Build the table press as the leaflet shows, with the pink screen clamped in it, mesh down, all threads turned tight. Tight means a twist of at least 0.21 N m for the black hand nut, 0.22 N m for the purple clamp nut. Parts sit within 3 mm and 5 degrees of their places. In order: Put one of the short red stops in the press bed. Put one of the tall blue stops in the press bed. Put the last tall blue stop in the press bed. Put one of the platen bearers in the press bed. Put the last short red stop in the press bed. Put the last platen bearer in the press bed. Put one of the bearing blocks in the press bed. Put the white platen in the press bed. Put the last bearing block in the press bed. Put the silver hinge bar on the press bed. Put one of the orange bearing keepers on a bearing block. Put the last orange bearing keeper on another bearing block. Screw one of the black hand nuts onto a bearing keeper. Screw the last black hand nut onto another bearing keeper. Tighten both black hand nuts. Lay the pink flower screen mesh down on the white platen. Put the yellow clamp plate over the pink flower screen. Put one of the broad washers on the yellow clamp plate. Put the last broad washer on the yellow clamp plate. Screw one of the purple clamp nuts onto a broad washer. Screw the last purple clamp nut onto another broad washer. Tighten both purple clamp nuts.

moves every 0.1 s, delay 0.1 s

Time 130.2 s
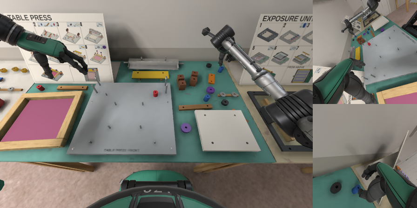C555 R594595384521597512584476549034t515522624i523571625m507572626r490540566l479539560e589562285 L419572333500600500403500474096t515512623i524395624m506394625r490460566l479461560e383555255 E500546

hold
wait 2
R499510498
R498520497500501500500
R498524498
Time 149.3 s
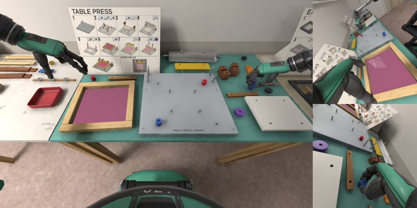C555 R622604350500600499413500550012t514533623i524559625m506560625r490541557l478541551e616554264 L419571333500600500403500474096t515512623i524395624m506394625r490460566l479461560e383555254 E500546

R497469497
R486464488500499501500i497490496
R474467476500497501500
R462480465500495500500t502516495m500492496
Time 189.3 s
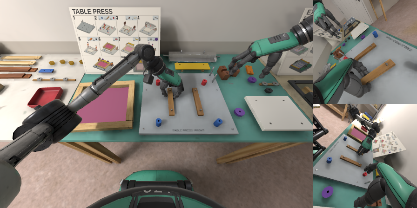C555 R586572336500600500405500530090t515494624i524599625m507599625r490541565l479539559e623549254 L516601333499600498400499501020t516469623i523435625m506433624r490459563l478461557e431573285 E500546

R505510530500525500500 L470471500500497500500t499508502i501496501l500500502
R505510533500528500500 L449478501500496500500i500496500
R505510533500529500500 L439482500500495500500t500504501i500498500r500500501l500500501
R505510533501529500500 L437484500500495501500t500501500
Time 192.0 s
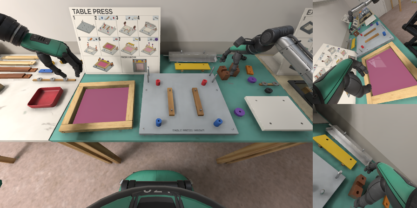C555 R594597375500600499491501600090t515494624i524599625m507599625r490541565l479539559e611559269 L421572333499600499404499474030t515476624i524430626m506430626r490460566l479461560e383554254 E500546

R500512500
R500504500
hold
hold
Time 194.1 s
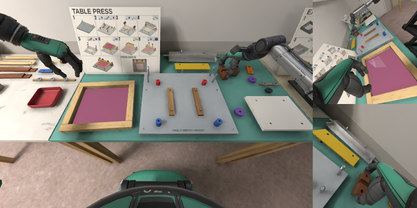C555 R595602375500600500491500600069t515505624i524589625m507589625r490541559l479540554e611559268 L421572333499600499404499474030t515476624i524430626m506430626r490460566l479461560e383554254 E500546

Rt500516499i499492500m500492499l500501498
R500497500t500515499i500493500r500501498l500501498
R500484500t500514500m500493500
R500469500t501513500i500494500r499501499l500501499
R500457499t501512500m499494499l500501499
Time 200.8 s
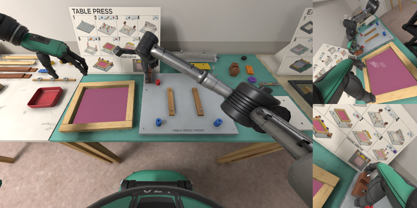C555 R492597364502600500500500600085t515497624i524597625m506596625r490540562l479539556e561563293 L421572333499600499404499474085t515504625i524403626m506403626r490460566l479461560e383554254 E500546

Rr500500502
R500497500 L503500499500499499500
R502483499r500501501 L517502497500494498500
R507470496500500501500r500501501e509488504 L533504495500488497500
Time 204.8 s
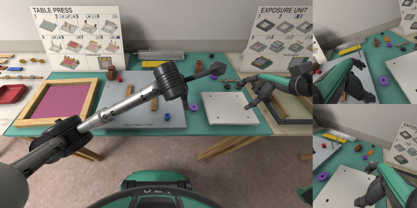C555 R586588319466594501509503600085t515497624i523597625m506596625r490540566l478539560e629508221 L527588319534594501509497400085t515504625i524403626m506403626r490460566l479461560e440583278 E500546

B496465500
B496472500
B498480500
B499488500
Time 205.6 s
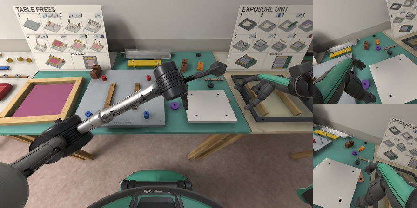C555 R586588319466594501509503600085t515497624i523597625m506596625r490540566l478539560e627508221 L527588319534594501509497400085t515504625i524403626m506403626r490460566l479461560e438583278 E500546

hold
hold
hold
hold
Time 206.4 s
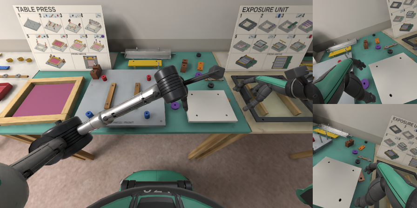C555 R586592320466594500508503600085t515497624i523597625m506596625r490540566l478539560e627511223 L527592320534594501509497400085t515504625i524403626m506403626r490460566l479461560e437584277 E500546

L500500500500499500500
L500500499
hold
hold
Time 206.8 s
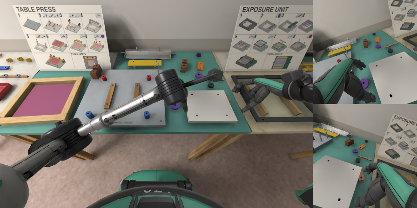C555 R587593320466594500508503600085t515497624i523597625m506596625r490540566l478539560e628511223 L527593319534594501510497401085t515504625i524403626m506403626r490460566l479461560e438584277 E500546

hold
R498509500500500499500 L501507500500500501500
R496518499 L503514500
R496523499 L503518499499500501500
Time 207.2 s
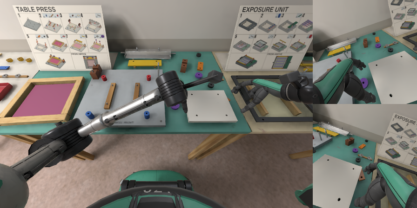C555 R586596320467594500508503600085t515497624i523597625m506596625r490540566l478539560e628513225 L528596320533594501510497401085t515504625i524403626m506403626r490460566l479461560e438585276 E500546

R499520500 L502517499
R500512499500499500500 L501516500
R500504499 L500514500
L500508500
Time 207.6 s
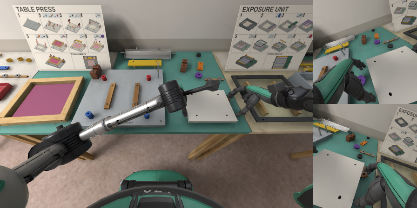C555 R586602320467594500507503600085t515497624i523597625m506596625r490540566l478539560e629516226 L528603319533594500510497401085t515504625i524403626m506403626r490460566l479461560e437587274 E500546

hold
L500500500
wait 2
R498499500 L502499500
R496499500 L504499500
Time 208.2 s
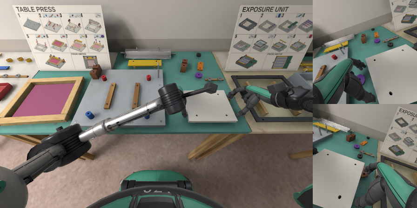C555 R586602320467594500507503600085t515497624i523597625m506596625r490540566l478539560e629516226 L528604319533594500510497401085t515504625i524403626m506403626r490460566l479461560e437587273 E500546

R494499500 L505499500
R494500500 L505500499
R494500500 L506500499501500500500
R494500500t502500500 L506500499t502497500i500501500m500501499
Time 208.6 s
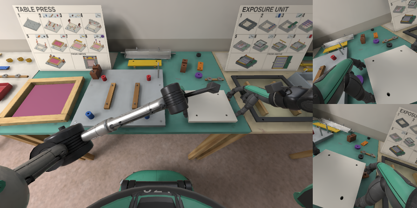C555 R584602320467594500508503600085t513497624i522597625m506596625r490540566l478539560e629517227 L530603319533595500510497401085t513503625i523403626m506403626r490460566l479461560e439587274 E500546

R494500500i502500501 Lt503492502i501503501m500504500r500500498l500500498e503497503
R495498500t505500501 L504498500t504487502i502506501m500506500r500500497l501500497
R494486500t506500501 L502486500t504489501
R491474500t507500501i504500500 L498473500t504494501i503505501m500502500r500500497l501499497
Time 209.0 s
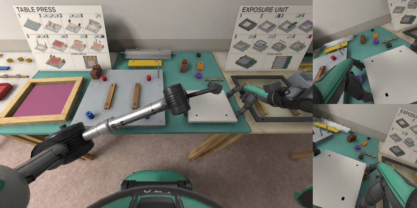C555 R583601320467594500508503600085t511497624i521597626m506596625r490540566l478539560e629516226 L531603320532595501511498401075t511496626i521404626m506408626r490460564l479461557e439586275 E500546

R477471502t508500501 L484470501t504500500i503503500m500499500r500500497
R462477504t509500500i505500499 L469477503t504504500i503502500m500497500l500500498
R451487506t509500500 L459487505t504505500i503501500r500499498l500500498e465496496
R446495507t510500500i506500500 L455494506t505505500i503500500m500497500
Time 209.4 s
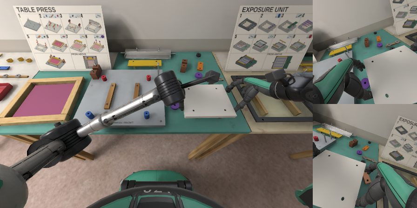C555 R574591321468595500508502600085t512497624i522597625m506596625r490540566l478539560e630520229 L521593321532595501511498401073t510495625i520405626m506407626r490460561l479460555e431584275 E500546

R444499507 L453498507500501500500t505505500r499499500l500500501
R444499507t510500501 L453499506t505505499r499500502
R444498506t510500500 L454499506t505505499i504499500r500500503l500500503
R444498506t511500500i504499500 L453499506e457488479
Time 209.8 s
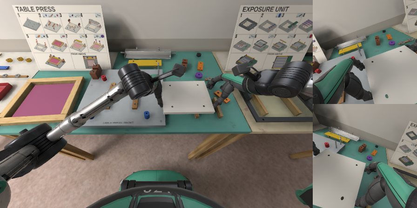C555 R553591324467595500509503600085t513497624i524597625m506596625r490540566l478539560e627547241 L500592324532595501511498401077t510497625i520405625m506405626r490459561l479460555e413582268 E500546

R444498506e469553543 L453498506t505505500m500499500r500500502
R443499507e465544543 L454498506l500500501
R444499506t511500500 L454499506r500501501
R444499506i504499501 L454499505r500501501l500501501
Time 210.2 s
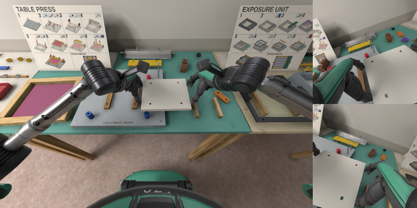C555 R533591328467594500509503600085t514497624i524597625m506596625r490540566l478539560e614566258 L479593327532595501512497401079t509499624i520404625m506404626r490459563l478460557e396575257 E500546

R444499506 L454499506
R444499506t511501501 L454499506r500500501l501500501
R444499505501499501500 L455499506
R444499505t512501501e454509531 L455499506
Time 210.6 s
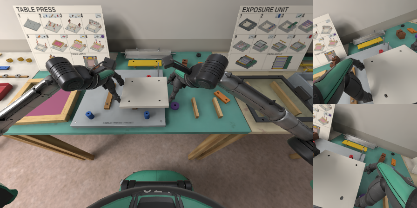C555 R512591331467594500509503600085t514497624i524597626m506596625r490540566l478539560e596574272 L458593330532595501512497401080t509499624i519404625m506404626r490460564l479461558e384564246 E500546

R446498505e455505528 L457499506500502500500
R451499505500499501500e458503522 L462500505
R463505503t507500500i502501499 L475504503
R476510501t502505501i500499500m500497501r500500499l501500499 L487509501
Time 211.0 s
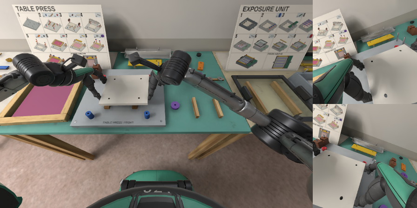C555 R493591334468595500509502600085t515496625i524596626m506596625r490540566l478539560e581575280 L439593333531595501511497401080t508499624i519403625m506404626r490460565l479460558e377551238 E500546

R487508499t501510501i500497500m500495500r500500497l501500497 L498507499t507504500
Rt502509501i501497501m500496500 L503502499501501499500
Rt504506501m500499500r500500497
Rt504501500m500502500r500500497l500500498 L504499499
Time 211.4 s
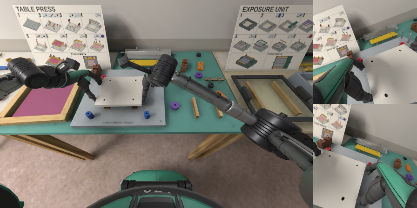C555 R489594334467594501509502600077t510502625i521597625m506592625r490540563l479539557e579576281 L436596333532595501511497401082t509500624i520403625m506404626r490460565l479460558e376550237 E500546

Rt505499500i503497500l500500498
Rt505498500i503498500m500502500r500501498l500501498
R496500498t505498500m500502500r500501500
Rt505498500r500501501l500500501
Rt505498500i503499500r500500502l500499502
Rt505497500r500500502
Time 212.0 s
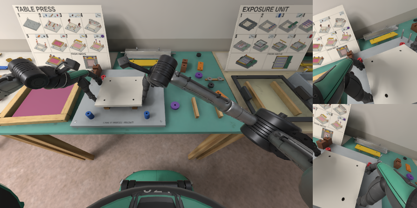C555 R489594334467594501509502600080t510501624i520596625m506595625r490540562l479540556e579576281 L436596333532595501511497401082t509501624i520404625m506404626r490460565l479460558e376550237 E500546

R496500498m500501500r500500502l500500502
R497503499498499502500 L505500499499501500500
R497506499497499503500r500500502 L505501500497501502500
R497507499 L505502500
R497506498l501499501 L505503500
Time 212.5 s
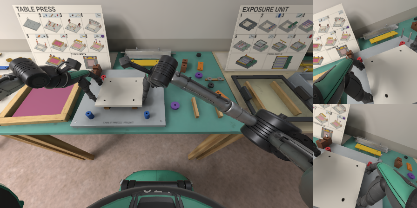C555 R489596334466594499509505599081t510500624i520596625m506596625r490540564l478540558e579577280 L437596334530595499511495401082t509501624i520404625m506404626r490460565l479460558e378553238 E500546

R496505498 L504504499
R496504498 L504504498
hold
hold
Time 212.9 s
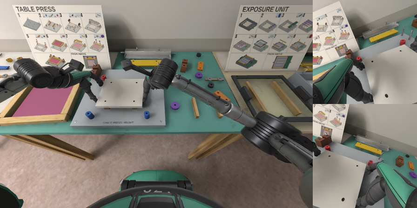C555 R489598334465594498509505599081t510500624i520596625m506596625r491540565l479539559e579578279 L437598334529596498511495401082t509501624i520404625m506404626r490460565l479460558e378553238 E500546

hold
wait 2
R496502498 L504502499
R496504498 L504504499
L504504499
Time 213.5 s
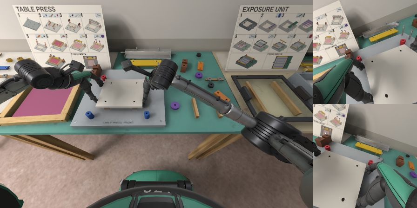C555 R489599334465594498509505599081t510500624i520596625m506596625r491540565l479539559e580578279 L437599333529596498511495401082t509501624i520404625m506404626r490460565l479460558e378554238 E500546

R496501498
hold
hold
R502501499501499500500i502501500 L498501499501501497500i502500500
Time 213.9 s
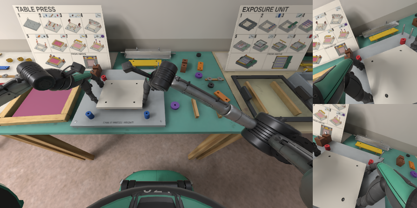C555 R489599334465594499509505599081t510500624i520596625m506596625r491540565l479539559e580578279 L436600334529596498511495401082t510501624i520404625m506404626r490460565l479460558e378554238 E500546

R507500499t505497500m500501500r500500501l500500501 L493501499502501496500t505503500i502499500m500498499r500500501l500500501
R508495499502500499500t504496500i502503500m500502500 L492495499t504504500i502498500m500498500
R506491499t501496500i502502500m500503500 L493490499501500499500i502497500m500498500
R503493500m500502500 L496492500501500499500
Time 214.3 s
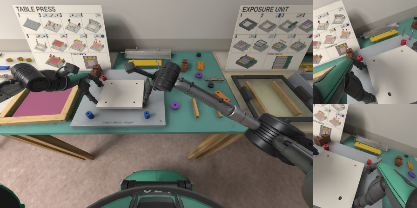C555 R492597334466594501509502600087t515496624i523599625m506598625r491540566l479539559e582578278 L434598333533594500510497401088t515505624i523402625m506402625r490460566l479461559e376548236 E500546

R501497500t500499500 L499497500m500499500
hold
hold
R507487502501496499500t500506500i500493500m500494500 L499486499501504501500
R517477505503491498500t500511500i500487500m500489500e517485503 L497474499503509503500
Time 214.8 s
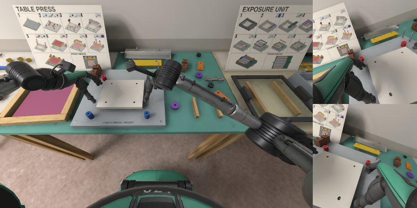C555 R493596334466594500508503600089t515495624i524598625m506599625r491540566l479539559e583577278 L434597333534594501510497401089t515505624i524401625m506401625r490460566l479461559e375546235 E500546

R532480509505484496500t500512500i500487500m500488500e534480496 L495473500505516505500
R545491512507477494500t500511500i500487500m500488500 L494481500507522506500
R553497515507473493500t500511500i500494500m500488500 L493485500507526506500
R554498516507472493500t500509500i500495500m500495500 L492487500507526507500
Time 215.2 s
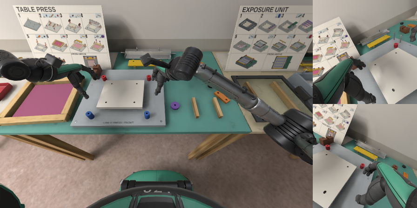C555 R507590338473596500482495598059t515509625i524582625m506584625r491540566l479539559e599569274 L431587333526596501484505401089t515505624i524401625m506401625r490460566l479461559e374537234 E500546

R553498516506472493500t500503500i500496500m500495500 L491487500506527507500
R553498516506472493500t500503500 L491487500505527507500
R553497516505472493500t500505499i500497500m500496499 L491487500504527507500
R554497516505472493500t500501500i500499500m500499500 L491487500504527507500
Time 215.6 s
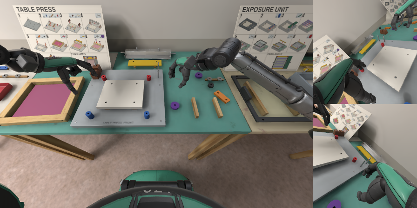C555 R530589345483599500444491582047t515515625i524577625m506578625r491540566l479539559e612560267 L427582333517599500447509416089t515505624i524401625m506401625r490460566l479461559e375543236 E500546

R553497516504472493500t500504500i500497500m500497500 L491487500504528507500
R553498515503472493500t500499500i500501500m500501500 L492487500503528507500
R551498515502472493500t500499500i500501500m500501500 L492487500502528507500
R548498514501473494500 L491488500501527507500
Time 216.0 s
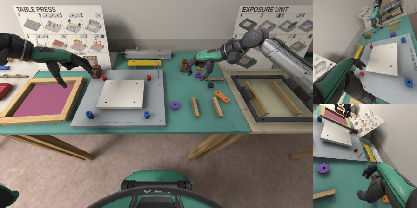C555 R553588351493600500415494553043t515518624i524576625m506576625r491540566l479539559e613556268 L423576333508600500418507444089t515505624i524401625m506401625r490460566l479461559e379552245 E500546

R539498512500478494500 L492489500500523507500
R528499509500484495500 L494491500500519506500
R515499504500491497500 L497494500500511503500
L499498499
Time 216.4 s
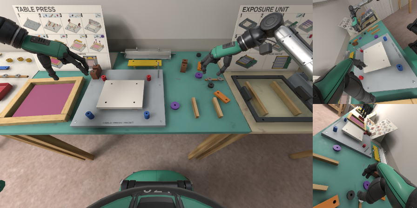C555 R568588356499600500404500527046t515516624i524577625m506577625r491540566l479539559e609554273 L420572333500600500404500473089t515505624i524401625m506401625r490460566l479461559e382553254 E500546

hold
hold
hold
B504503500
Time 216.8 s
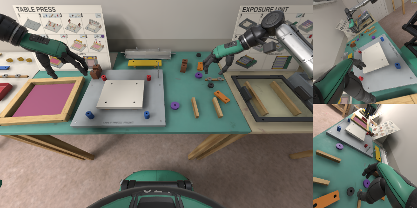C555 R568588356500600499403500526046t515516624i524577625m506577625r491540566l479539559e609554274 L420572333499600500404499474089t515505624i524401625m506401625r490460566l479461559e382553254 E500546

B511508500
B519514500
B525519500
B531523500
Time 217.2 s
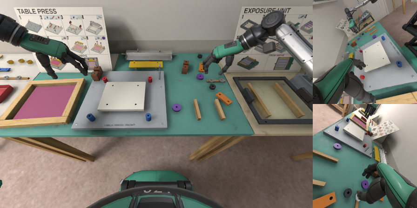C555 R568587356500600500403500526046t515516624i524577625m506577625r491540566l479539559e607554276 L420572333499600500404499473089t515505624i524401625m506401625r490460566l479461559e381553256 E500546

B534526500
B536527500
B536527500
B535526501
